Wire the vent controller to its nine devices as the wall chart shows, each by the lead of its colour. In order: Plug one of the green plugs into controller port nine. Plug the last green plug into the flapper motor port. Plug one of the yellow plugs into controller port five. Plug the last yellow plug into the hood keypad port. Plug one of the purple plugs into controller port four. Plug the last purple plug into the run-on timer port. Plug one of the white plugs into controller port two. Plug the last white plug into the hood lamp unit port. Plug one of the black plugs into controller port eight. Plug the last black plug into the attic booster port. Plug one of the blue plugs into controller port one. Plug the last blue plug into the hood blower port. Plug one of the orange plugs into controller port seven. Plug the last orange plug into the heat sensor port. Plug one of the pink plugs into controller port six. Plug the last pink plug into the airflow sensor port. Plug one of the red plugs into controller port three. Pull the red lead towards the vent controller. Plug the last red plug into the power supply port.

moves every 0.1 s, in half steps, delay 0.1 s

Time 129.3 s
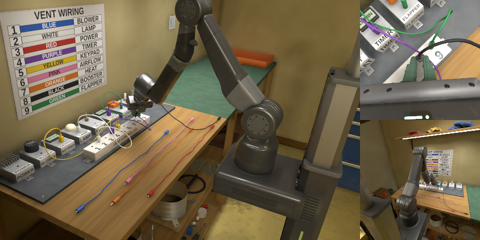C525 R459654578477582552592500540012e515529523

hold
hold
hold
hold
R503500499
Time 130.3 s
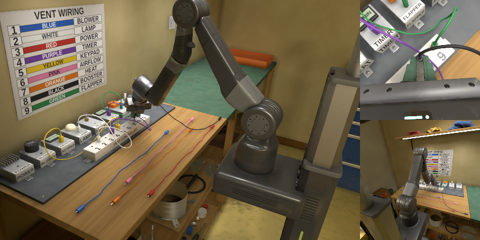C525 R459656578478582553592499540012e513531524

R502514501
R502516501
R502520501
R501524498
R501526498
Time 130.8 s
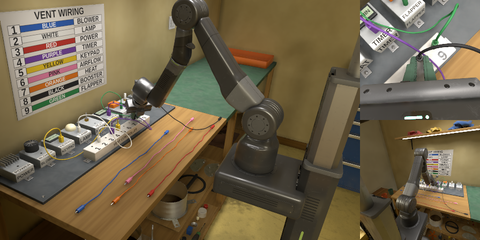C525 R459658578477581554592499540012e512532525

R503520499
hold
R502514501
R502506501
R502502501
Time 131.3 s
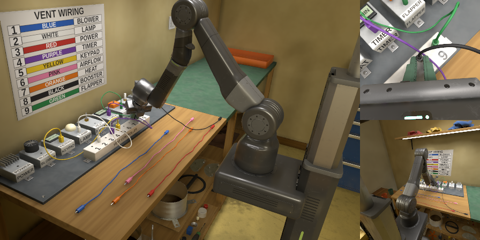C525 R459658578477581553592499540012e512532525

R502498501
hold
hold
hold
R503502499500500500511
hold
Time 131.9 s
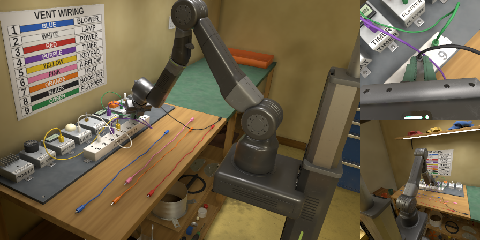C525 R459658578477582553591499540012e512532525

hold
R500500500
hold
hold
hold
R506488492
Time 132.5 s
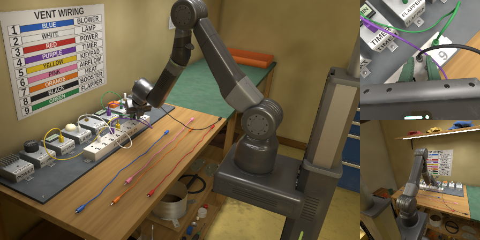C525 R459659578478582553592499540023e512532525

R509474484
R514454469
R520438459501500498500
R522424455502498496500
R523418458501494494500
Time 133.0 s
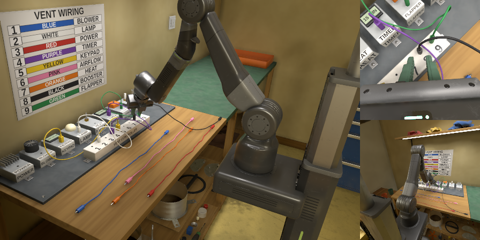C525 R462646570478582553591498541023e520522515

R527418468500488485500
R534426478501482478500
R542442490500478476500
R549458504499476473500
R556478518499476471500
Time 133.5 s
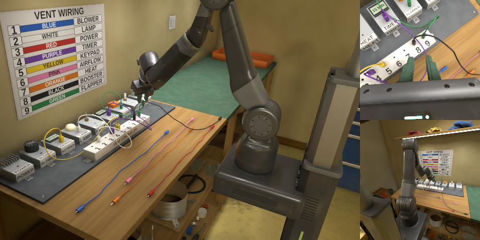C525 R471629565484586549581483556023e534511505

R561492525500474470500
R564500528500474470500
R565502531500474470500
R565504531500474470500
R565508531500474470500
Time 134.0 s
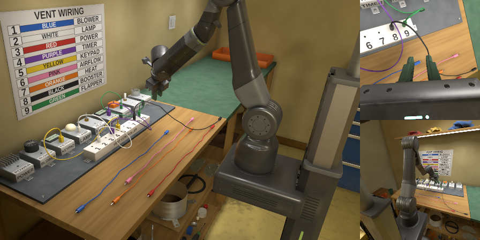C525 R488628572497589546558464573023e539509507

R563510530500474470500
R563512530500474470500
R564514528500474470500
R564518528500474470500
R562518529499474471500
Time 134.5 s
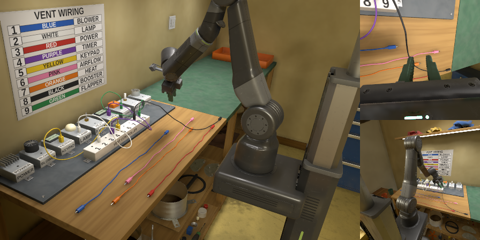C525 R505632580510588546526453584023e541510513

R562518529501474472500
R562516529502474470500
R563516530500474470500
R561516531500474470500
R562518529499474471500
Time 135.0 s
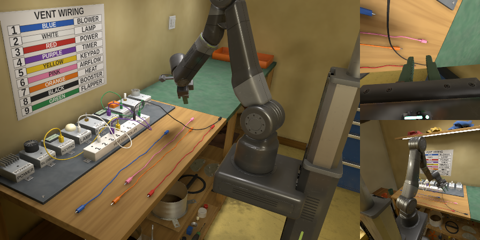C525 R521637588522584550492451587023e541512520

R562516529501474472500
R562516529501472472500
R561516531500472470500
R561516531500474470500
R560516528499474471500
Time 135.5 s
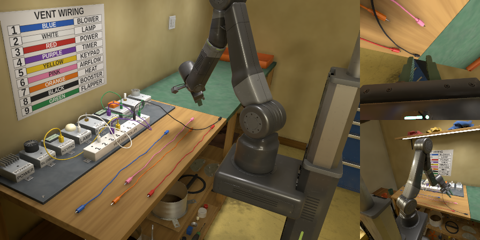C525 R537642597530577556458458580023e543516531

R558518527501474472500
R556520527501474472500
R552524527500474470500
R546528524500474470500
R541532522501474472500
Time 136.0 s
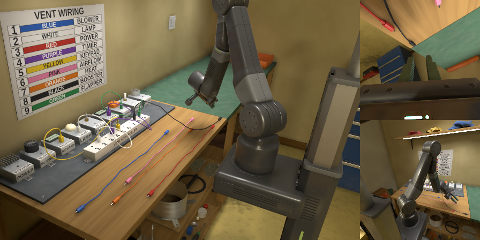C525 R551648604536568564430474567023e548522545

R536536518501472472500
R532538516499472471500
R529540515499474471500
R527536514500478474500
R520528509502482481500
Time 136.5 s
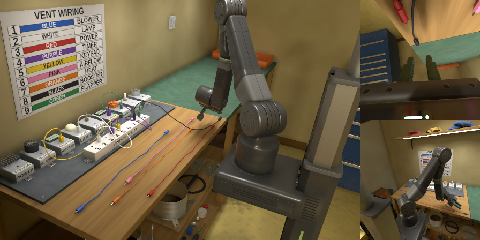C525 R560659609536560572412495548023e552534561

R511516505501488487500
R504506500
hold
R501500498500500500500
hold
R502500501
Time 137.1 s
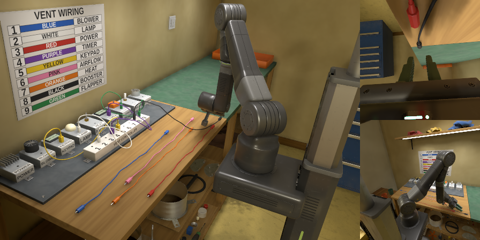C525 R561661610535557574410500543023e553537565

R507504510
R512512518
R515522531
R518530538500498500500
R518532534
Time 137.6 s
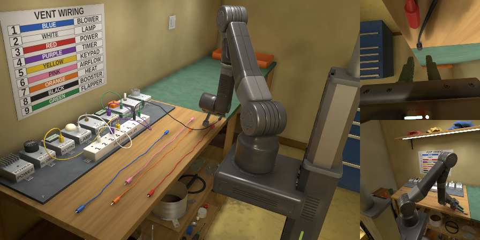C525 R564665615535557574410500543023e557542570

R513530521
R504522511
R502514505
R502508501
hold
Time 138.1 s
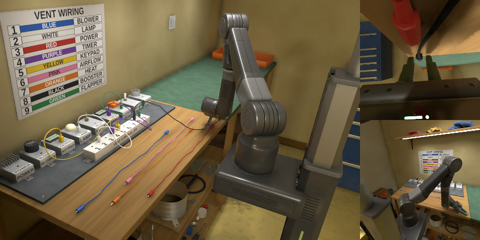C525 R566672620535557574410500543023e559548575

hold
R501498498500500500477
hold
hold
hold
hold
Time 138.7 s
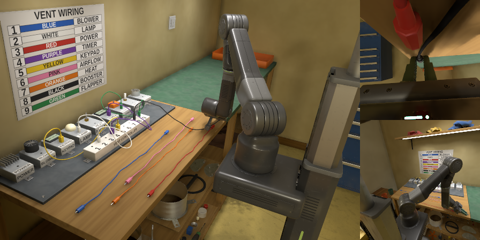C525 R566672620535558574410500543012e559548575

hold
hold
R499498497
hold
R499498497
R499498497
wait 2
R501488498
R499476497
R492458499498504504500
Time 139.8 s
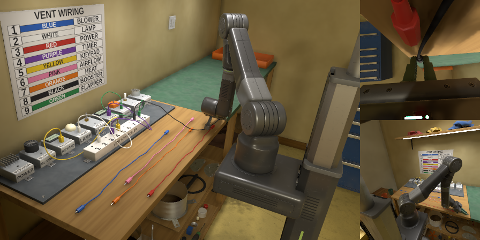C525 R566669620535557574409500543012e559545573

R483442504498508510500
R470432509495512515500
R460430511493516521500
R454434510493520525500
R452440510492522527500
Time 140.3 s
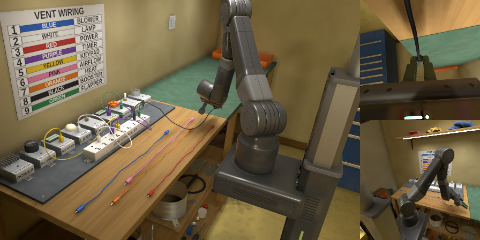C525 R558653623534566567416489554012e555529557

R451446511492522529500
R451450513492522529500
R449454513492524529500
R447456512489524530500
R445460511489524530500
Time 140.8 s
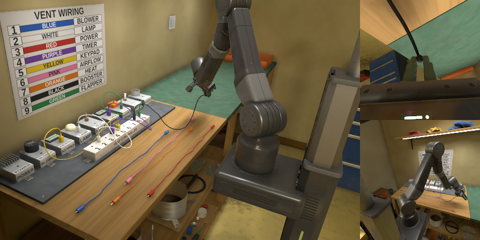C525 R544640627526579555435473571012e549521544

R445466511491524531500
R440472513491524531500
R439476515491524531500
R435484515489524530500
R432488516489524530500
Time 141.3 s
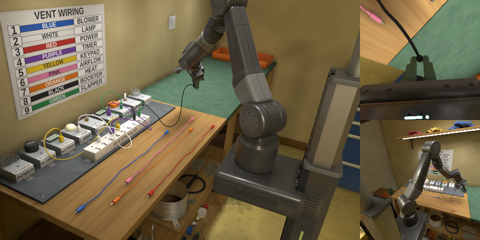C525 R528633631513589543461465585012e545521542

R429490517491524531500
R429490517491524531500
R431492518491522531500
R430490520491522531500
R430490520491524531500
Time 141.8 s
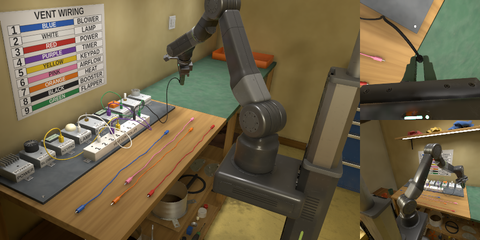C525 R509632637496594534490466593012e540525545

R428490519491524531500
R428490519491522531500
R428490521491522531500
R430492520491522531500
R430494520491522531500
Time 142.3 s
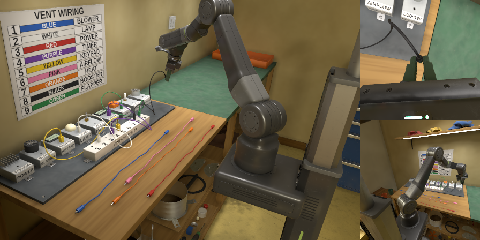C525 R489630643476593529519475595012e536532551

R430502520492522529500
R432512521492522529500
R434524521492520527500
R437532520493518525500
R440542517494518524500
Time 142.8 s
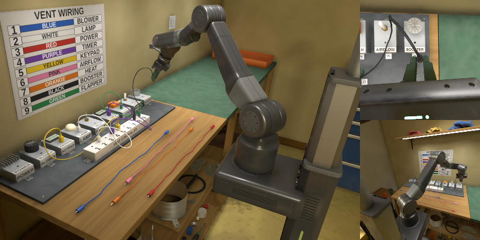C525 R471635650459587528542490590012e530541557

R444550517495516522500
R455556513496512518500
R467556510497508512500
R483550504499504506500
R494546499501502503500
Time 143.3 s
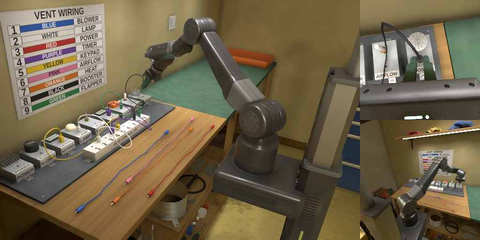C525 R460649654451582530551500586012e524553563

R502536496
R501522498
R502510496
hold
hold
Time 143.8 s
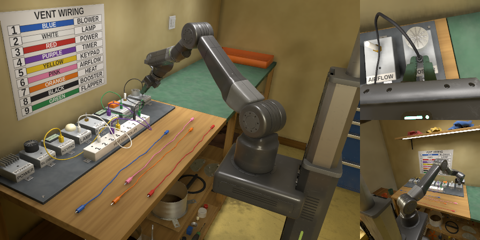C525 R460655653451581530552499586012e523556564

R501496498
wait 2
R503502499
R504508500497500501500
R503510499
R502508496
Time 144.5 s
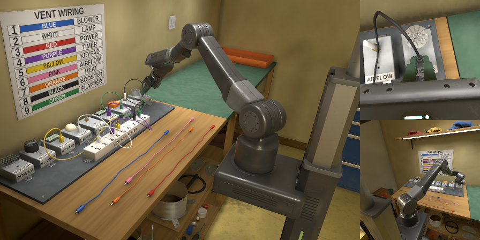C525 R460657654450582529552501586012e523558565

R502508496
R501512498
R501516498
R503520497
R503524497
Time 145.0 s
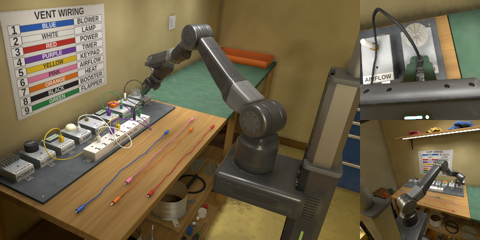C525 R460658654449581530552501586012e523559565

R503526497
R503524497
R503518497
R503512497
R502504496
R502500496
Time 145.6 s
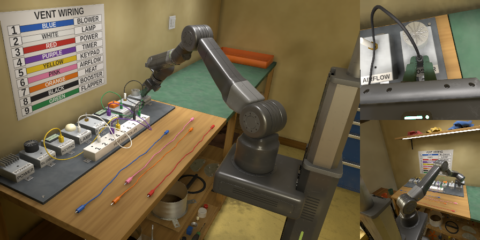C525 R460659654449581530552501586012e523559566

R501496498
hold
hold
R503498499
R503502499501500498510
hold
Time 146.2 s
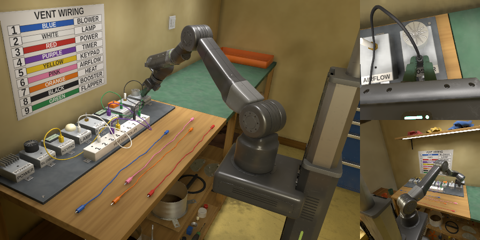C525 R460659654450582529552501586012e522559566

hold
hold
hold
hold
R500496496
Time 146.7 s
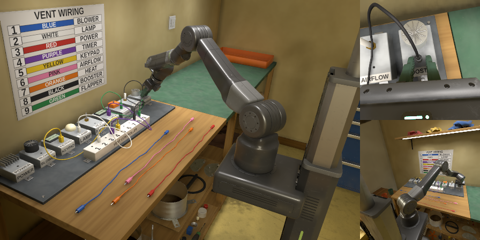C525 R461660654451582529552500586022e522560566

hold
hold
hold
R507488494
R516474489
R528454482
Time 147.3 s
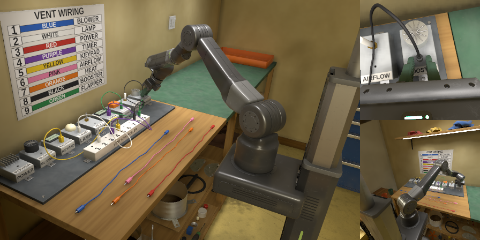C525 R462658653451582529552500586022e523557565

R536440477
R542426475501498498500
R542418475501496494500
R538414473504490486500
R534418471506486481500
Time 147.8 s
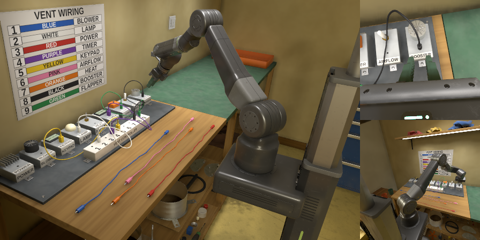C525 R472639647453584529548497587022e531540557

R529432463508482477500
R524448454508480473500
R520468443508478471500
R518484434508476471500
R518494429509476469500
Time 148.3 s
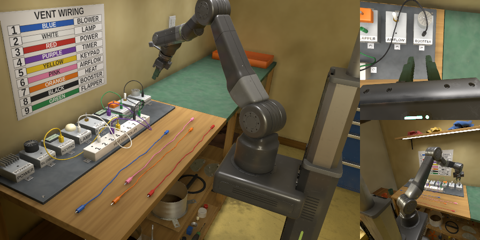C525 R478627634469591528528481594022e533529545

R517496427511478470500
R515498426511478470500
R515500426508476471500
R517500427508476471500
R517500427509478469500
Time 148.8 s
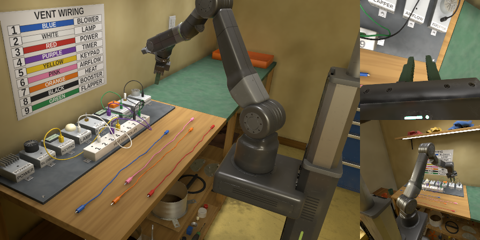C525 R482627615488594531500468595022e533521532

R517500427511478470500
R516504428511476470500
R517508431508476471500
R516514433508478471500
R515520437508478471500
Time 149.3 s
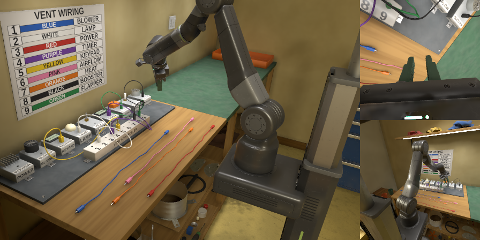C525 R486629597507592539471464589022e531517522

R515524437509476469500
R514528438511476470500
R514532438510478472500
R513536440508478471500
R514536443508478471500
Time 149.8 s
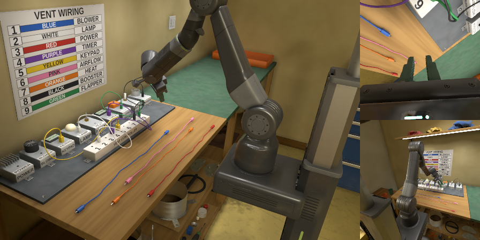C525 R489637580522584550444469577022e524519515

R513538445508476471500
R512538447508476471500
R509540454510478472500
R509542460510478472500
R509546469508476471500
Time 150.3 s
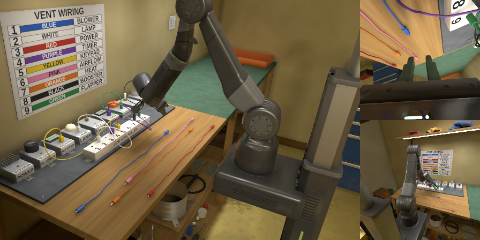C525 R491648567531572563422481560022e512526509

R509548475508476471500
R507550479510478472500
R505546483509480474500
R503534488506486481500
R503522493503490488500
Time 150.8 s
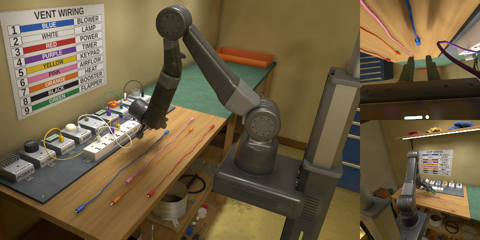C525 R492660562534559574410498543022e498539507

R503510497
hold
R502498501500500500500
hold
R502500501
R506506511
R512514523
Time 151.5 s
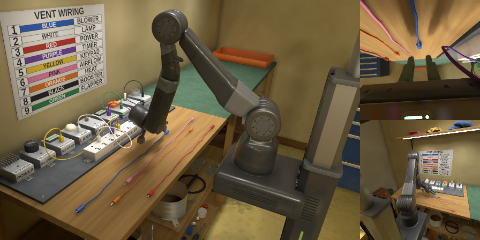C525 R492661562534557575409500541022e497541507

R520522535
R521528542
R519532537
R513530525
R507524514
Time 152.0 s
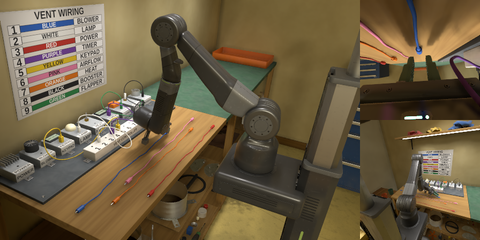C525 R497668571534557575409500541022e495547518

R504516506
R502508501
hold
hold
R503498499500500500477
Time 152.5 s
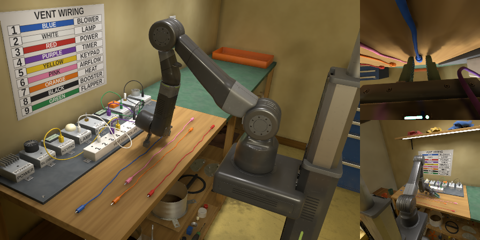C525 R497671573534557575409500541022e494549519

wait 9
R502500501
hold
hold
hold
R503490499
R501478498499500502500
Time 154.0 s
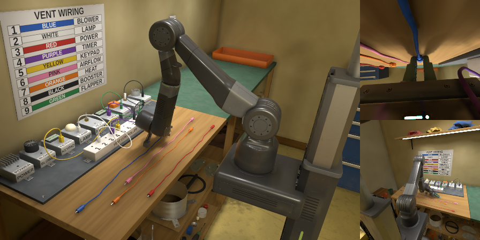C525 R497671573534557575409500541012e495549519

R496460494496502505500
R490446489494504508500
R480438480490508513500
R473440473486512518500
R467450466481514522500
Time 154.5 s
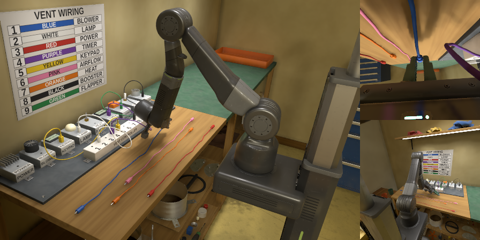C525 R494659570532564570411496545012e504535513

R465462465481514524500
R461472463480514526500
R460480461478516525500
R459484458477516527500
R459486458477516527500
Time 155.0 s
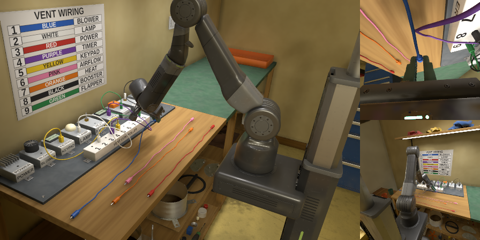C525 R484651560523582552420486558012e513525506

R462486457477516527500
R461488455477516527500
R461490455477516527500
R461490455477516527500
R462490453477514527500
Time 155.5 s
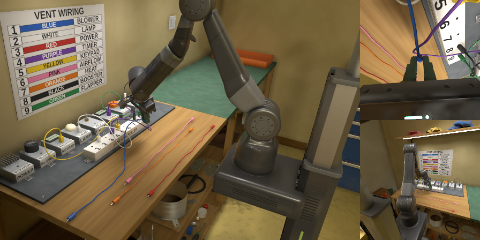C525 R472648548507595532434480573012e518520502

R463492451477516527500
R462492453477516527500
R462490453477516527500
R462490453477514527500
R463490451477514527500
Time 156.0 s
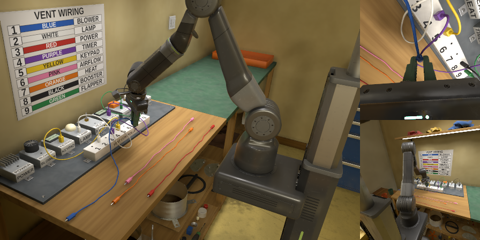C525 R462646536486598513451482585012e522517500

R460490452477516527500
R460490452477516527500
R460496452480514526500
R459502449480514526500
R458510447481514524500
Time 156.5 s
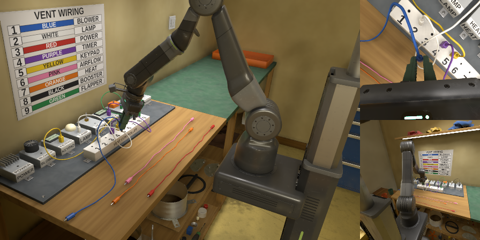C525 R450645523463593498467489594012e522517498

R456516446481512522500
R454522450482510521500
R454526456484510517500
R454524471488506512500
R455520487494504508500
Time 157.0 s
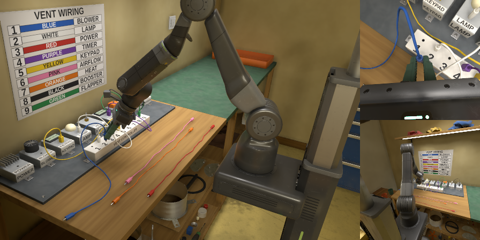C525 R437651510446584490479499598012e514522497

R457512503498502505500
R462508512
R471506516
R482502512
hold
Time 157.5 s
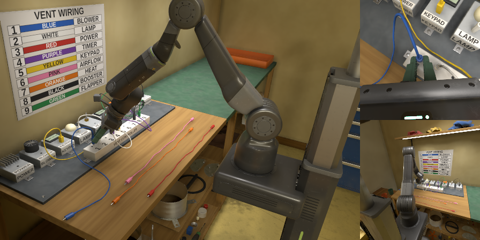C525 R427654512443582489480500598012e508527499

R500498500
hold
hold
R502498501
hold
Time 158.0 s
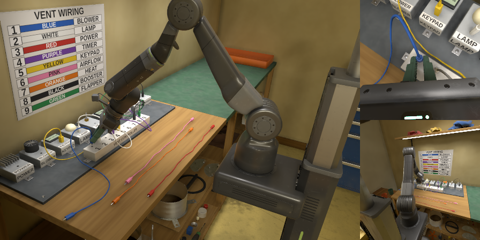C525 R427654512443582489480500598012e508527499

R502500501497500501500
R502504501
R502506501
R500508500498500499500
R502510501
